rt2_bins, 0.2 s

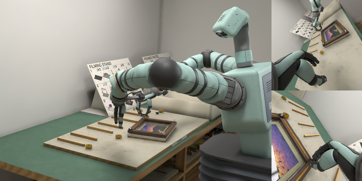R 552 -81 72, 0 0 -100, 91 42 0, 10, tips 12 27 104, 17 49 105, 4 50 106. L 455 291 132, 0 0 -100, -65 76 0, 42, tips 13 -12 104, 18 -66 105, 3 -67 105. Base. Camera -305 1499 560, 49 -85 -20, -86 -50 4

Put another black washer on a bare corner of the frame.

0 129 129 125 128 128 128 255 128 128 128 128 128 128 128 128 128 128 128 128 128 128 128 123 128 128 128 128 128 128 128 128 128 128 128 128
